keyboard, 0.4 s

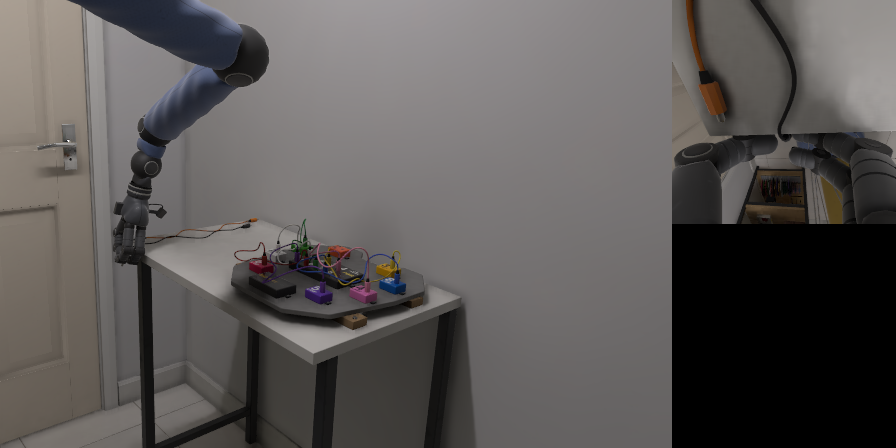R -533 543 1488, -25 97 -7, 55 8 -83, 14, tips 0 -19 159, 15 18 160, -15 17 160. Base. Camera 1335, 2 27 96, 100 -6 0

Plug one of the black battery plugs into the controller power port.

> x13 thumb 0 3 0 index 0 -3 0 middle 0 -6 0
